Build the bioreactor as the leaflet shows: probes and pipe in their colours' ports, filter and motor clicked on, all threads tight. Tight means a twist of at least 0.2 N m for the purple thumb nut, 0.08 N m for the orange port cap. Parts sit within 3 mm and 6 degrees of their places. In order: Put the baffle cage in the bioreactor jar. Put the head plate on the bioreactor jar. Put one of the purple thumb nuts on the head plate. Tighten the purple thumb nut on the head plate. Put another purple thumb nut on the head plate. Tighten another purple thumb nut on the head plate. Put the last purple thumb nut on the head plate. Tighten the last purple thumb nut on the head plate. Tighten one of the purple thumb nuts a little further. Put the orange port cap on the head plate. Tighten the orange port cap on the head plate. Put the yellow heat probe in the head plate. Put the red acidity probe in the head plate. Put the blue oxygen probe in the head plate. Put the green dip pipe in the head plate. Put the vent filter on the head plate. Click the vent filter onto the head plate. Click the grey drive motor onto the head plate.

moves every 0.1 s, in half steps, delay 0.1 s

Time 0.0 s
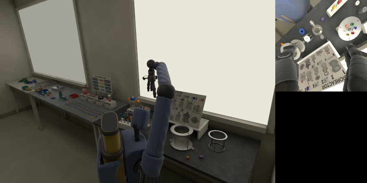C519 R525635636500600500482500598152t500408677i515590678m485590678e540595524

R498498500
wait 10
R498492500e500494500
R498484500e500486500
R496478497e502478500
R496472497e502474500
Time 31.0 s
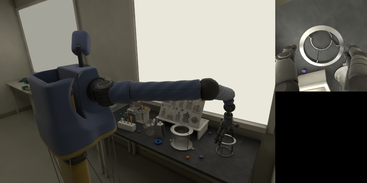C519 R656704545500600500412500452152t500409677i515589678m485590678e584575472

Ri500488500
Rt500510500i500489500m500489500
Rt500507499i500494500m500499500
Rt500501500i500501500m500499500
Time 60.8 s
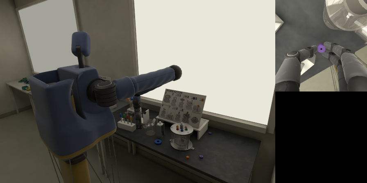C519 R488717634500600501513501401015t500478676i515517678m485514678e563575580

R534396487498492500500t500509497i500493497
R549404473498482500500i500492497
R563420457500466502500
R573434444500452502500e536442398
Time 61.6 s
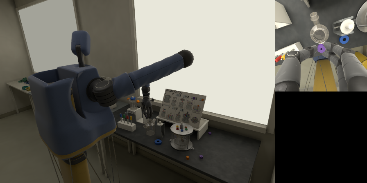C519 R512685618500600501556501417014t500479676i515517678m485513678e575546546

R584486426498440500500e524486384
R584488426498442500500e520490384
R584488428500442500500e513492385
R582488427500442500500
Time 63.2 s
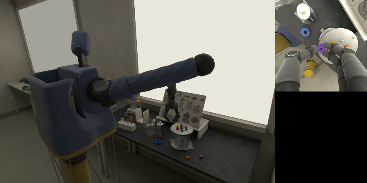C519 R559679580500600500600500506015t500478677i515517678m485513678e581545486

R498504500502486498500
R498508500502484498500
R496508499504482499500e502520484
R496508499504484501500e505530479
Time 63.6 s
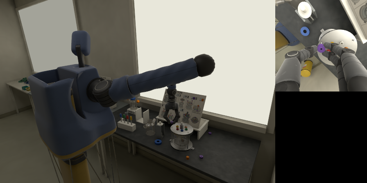C519 R560680580500600501599500514015t500478676i515517678m485514678e582546485

R498508500e506532485
R498510500e505526493
R496510499e503520494
R496508499e503520494
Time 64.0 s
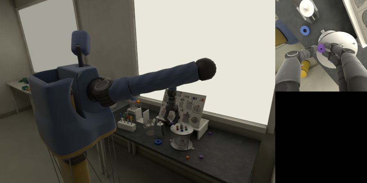C519 R560683580500600502598500521015t500478676i515517678m485514678e583551483

R498508500
R498508500
R498508500
R496508499
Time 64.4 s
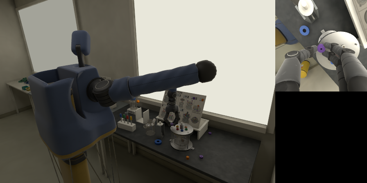C519 R560685580500600503598500521015t500478676i515517678m485514678e583554483

R496508501
R496506501
R498506500
R498506500
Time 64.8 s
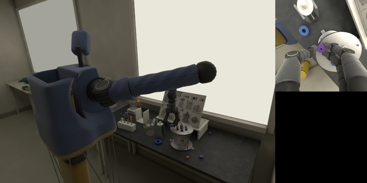C519 R560687580500600503598500521015t500478676i515517678m485514678e584555484

R496504499
R496502499
R496502499
R498502502
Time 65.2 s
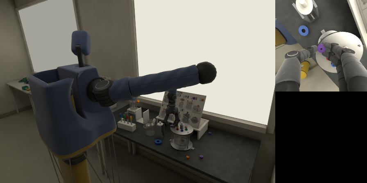C519 R560689580500600503598500521015t500478676i515517678m485514678e584556484

R496502501
R498496500t500507497i500493497
R498496500t500508497i500492497m500495498
hold
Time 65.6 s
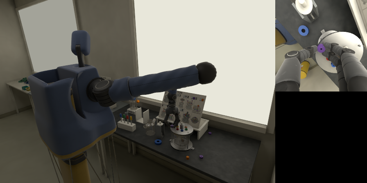C519 R560689580500600503598500521014t500478676i515517678m485513678e584556484

hold
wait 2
R496498501500528498500t500507498i500494498m500497499
R496498501500558498500t500506498
R496496501500576500500e501508496
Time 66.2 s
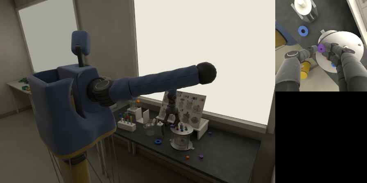C519 R560689580501600503600499507014t500478676i515516678m485513678e584557484

R496498501500588500500t500507498i500493498m500496499
R496498501500592500500t500508497i500492497m500495498
R496498501500594500500t500509497e502510498
R498498500500594500500
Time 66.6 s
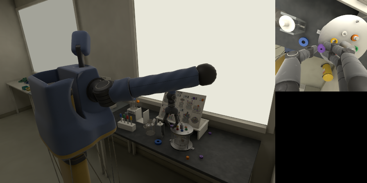C519 R559689580501600502588500452014t500478676i515516678m485514678e584559484

R498498500500594498500
R498498500500594498500e502512500
R498498500500594500500
R498498500500594500500
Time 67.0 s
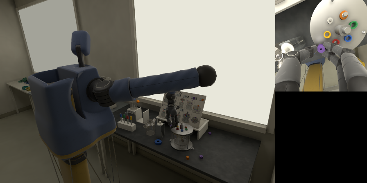C519 R559689580502600501528500404014t500478676i515516677m485513678e585561485

R498498500500594500500e502512502
R498498500500596500500
R498498500498596498500e502506502
R498498498498596498500
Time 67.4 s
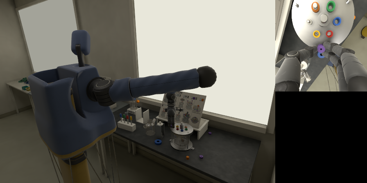C519 R559689581502600500466501406014t500478676i515516677m485513678e585562485

R498496498500598500500
R498498498500598500500e501512494
R498498498500600500500
R498498498500600500500
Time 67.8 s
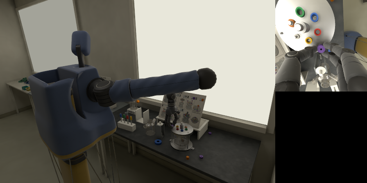C519 R560689581501600499409501460014t500478676i515516677m485513678e585565485

R498498498500598500500e501512492
R496498497498598500500
R496498497498598500500
R496498497500596500500e500514484
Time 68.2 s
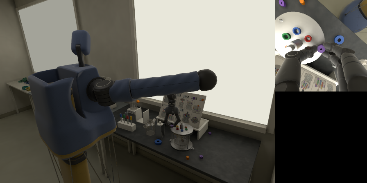C519 R560689581500600499403500523014t500478676i515516677m485513678e586566485

R497498495500598500500
R495498495500598500500e498512488
R494498497500598500500
R494498497500598500500
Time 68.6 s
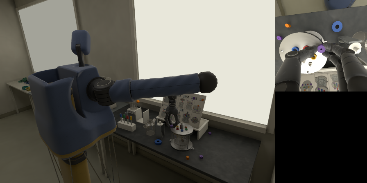C519 R560689581499600499443500582014t500479676i515516677m485514678e586569483

R494498497500598500500e500512484
R494498497500596500500
R494498499500596500500
R494498499500598500500e498514488
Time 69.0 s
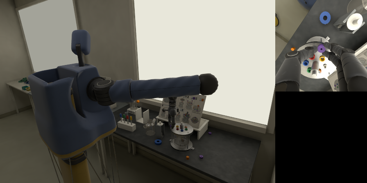C519 R560690580498600501521499598014t500479676i515516677m485514678e586572480

R494498499500596500500
R494496499500594500500e500506488
R496498499500580500500
R496498499500544500500
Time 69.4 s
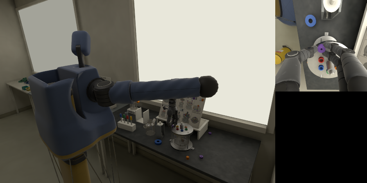C519 R560689580499600502574499567014t500479676i515517678m485514678e585573479

hold
hold
Rt500507498m500495499e499498496
R496496501500498500500t500503499i500497499m500498499e500484498
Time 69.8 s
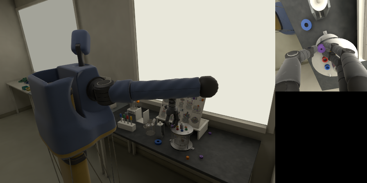C519 R560689580499600502586500551014t500479676i515516677m485514678e585574478

R496494499500488500500t500499500i500501500m500501500e498474502
R496490499498474498500t500498500i500502500m500502500
R496488499498446498500t500497500i500503500m500503500
R496488499500420498500t500496500i500503500m500504500e500488498
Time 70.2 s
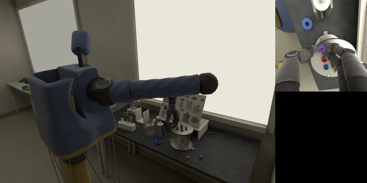C519 R560689580500600502581499559017t500477676i515519678m485515678e585569480

R496492497500406500500e498486500
R496494497498404498500t500500499e500488502
R498496500498404498500t500502500m500501500
R498492502498404500500i500500499e502490502
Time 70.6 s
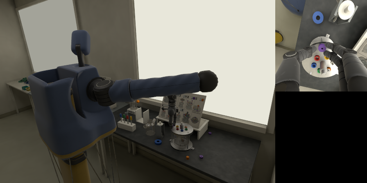C519 R560688580500600501521499598024t500474676i515522678m485519678e585566481

R498498500498404500500m500503499e500492502
R498496500500406500500i500501500m500505500
R498498500500404500500m500505500e498492500
R500496502500404500500m500503500
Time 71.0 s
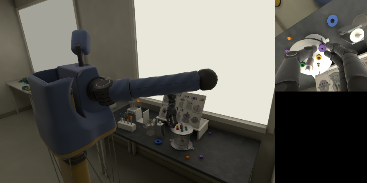C519 R560687580500600501452500587024t500476676i515522677m485522678e585564482

R497496504500404500500t500499500m500501500
R497498504500406500500i500501500e500496502
R498498502500404498500m500499500
R498496502500404498500e499494504
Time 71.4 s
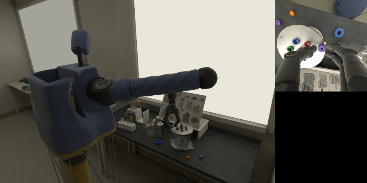C519 R560687580500600500410500543025t500476676i515523678m485524678e585562483

R497496504500406500500
R497496504500408500500e497488504
R495498503500406500500e500504500
R495496503500408500500
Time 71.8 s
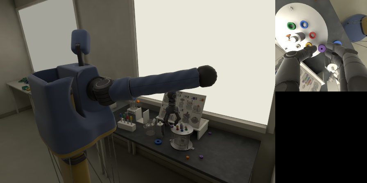C519 R560688580500600501404500474026t500475676i515523678m485523678e585560484

R496498501500408500500
R496498501500406500500e498492502
R494496501500404500500
R494496501500404500500
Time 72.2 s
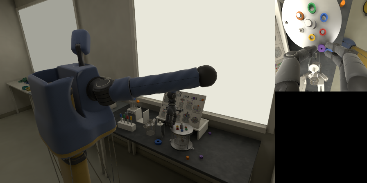C519 R560688581500600500443500418026t500475676i515523678m485523678e585560485

R494496501500406500500e500492500
R494496499500404500500
R494496499500404500500
R494498499500406500500e498490500
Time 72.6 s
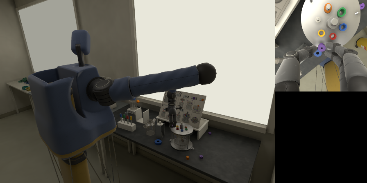C519 R559687581500600500511500401026t500475676i515523678m485523678e585557486

R496498499500406500500
R496498497500404500500
R496502497500406500500e500496498
R496504497500406500500
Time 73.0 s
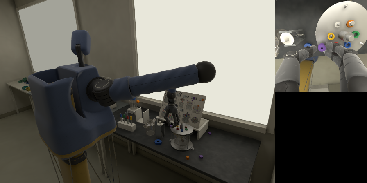C519 R559688581500600500579500439026t500475676i515523678m485523678e584555487

R496504499500404500500e500492502
R496504497500406500500
R496502497500424500500
R496500497500460500500
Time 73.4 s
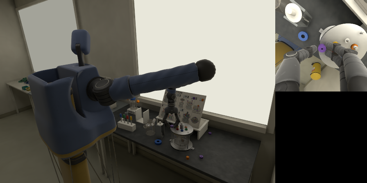C519 R559689580500600500600500497026t500475676i515523678m485523678e584553488

hold
hold
hold
Rt500504500i500496500m500496500
hold
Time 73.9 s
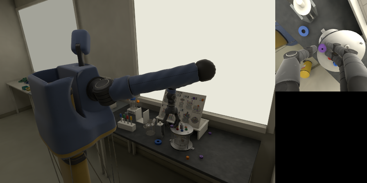C519 R559689580500600500599500514026t500475676i515523678m485523678e584553488

Rt500504500i500496500m500495500
Rt500504500i500501500m500495500
Rt500504500m500495500
R496498501t500501500i500498500m500499500
Rt500503499i500494499m500498499
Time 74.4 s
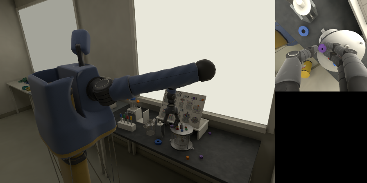C519 R559689580500600500599500514018t500480677i515523678m485518679e584553487

Rt500503498
R498498502500518500500t500504498i500494498m500496498
R496498501500556500500t500505498e501508496
R495498503500586500500t500506498i500494498m500496498
R495498503500598500500t500507498m500496499e501512494
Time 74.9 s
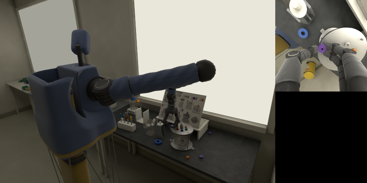C519 R559689580500600500600500496016t500480676i515520678m485517677e584554488

R497498504500596498500t500508497i500493498m500495499
R498498502500596498500
R500498502500598500500t500509497i500492498m500494498e503518490
R500498502500598500500
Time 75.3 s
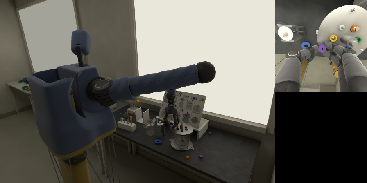C519 R559689581501600500572500431015t500481676i515520678m485516677e584557487

R500498500500598500500e501514492
R500498500500596500500
R500498498500598500500e501516492
R500498498500598498500
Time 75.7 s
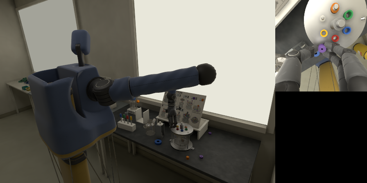C519 R559689581500600501498501400015t500480676i515520678m485516677e585560486

R500498498500598498500e501514492
R501498496500598500500
R501498496500596500500m500497499e499512492
R499498496498598500500
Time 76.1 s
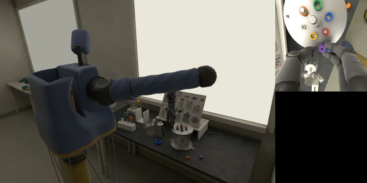C519 R560689581500600501439501421015t500480676i515519678m485516677e585562485

R499498494498598500500
R497498493500598500500e500512488
R497498493500598500500
R495498493500598500500
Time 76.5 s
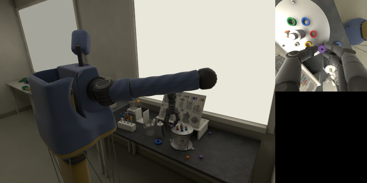C519 R560689581501600501400501491015t500480676i515519678m485516677e585564483

R495498493500598500500e500510490
R495498493500598500500
R493498495500598500500
R493498495500598500500i500495498m500494498e501514494
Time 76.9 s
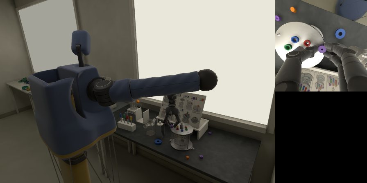C519 R560690580501600501414500552014t500481676i515518678m485517678e585566482

R492498497500596500500e501508496
R492500497500596500500e501510496
R492498497500598502500e499514494
R492498499500596502500e499514494
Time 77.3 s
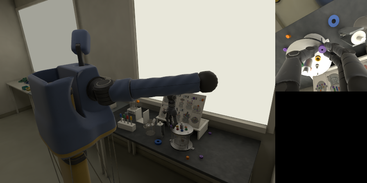C519 R560690580501600501471499596014t500482676i515518678m485518678e585568481

R494498499500596500500e499514494
R494498499500594500500
R494498501500594500500
R494498501500596500500e500510500
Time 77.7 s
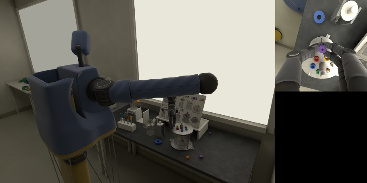C519 R559690580500600501549499587014t500482676i515519678m485518678e585571481

R494498501500588500500
R496498499500554500500
hold
hold
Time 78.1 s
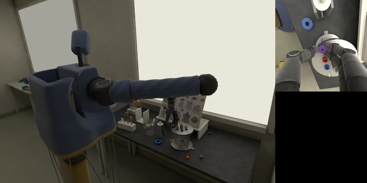C519 R559690580500600501585499552014t500482676i515519678m485518678e586572481

R498498500500500500500
hold
hold
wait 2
R496496499t500504498i500497499m500496499e498494498
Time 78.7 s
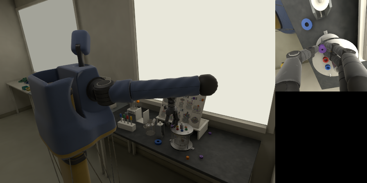C519 R559690580500600501586499552014t500482676i515519678m485518678e586572481

R496496499500496500500t500501500i500499500m500499500e497484504
R496494497498488500500t500499500i500501500m500501500e499476504
R498490498500474500500t500497500i500503500m500503500
R498490500500444500500t500496500i500503500m500504500e499486496
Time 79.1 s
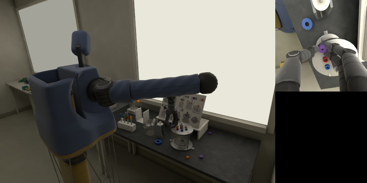C519 R559689580500600500584499555016t500481676i515520678m485519678e585568482

R498490498500418500500e498486498
R500490500500406500500i500501500e498488500
R500492502500404500500i500501499e498492498
R500496502500404500500t500499500i500500499e498496500
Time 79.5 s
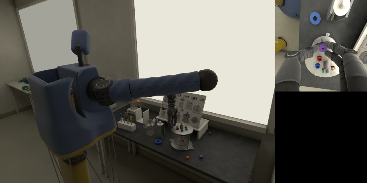C519 R559688579500600501536499593023t500477676i515524678m485523678e585565482

R500496500500406500500t500498500
R500496500500406500500e498494498
R500496502500404500500i500500501
R498496502500404500500e500492502
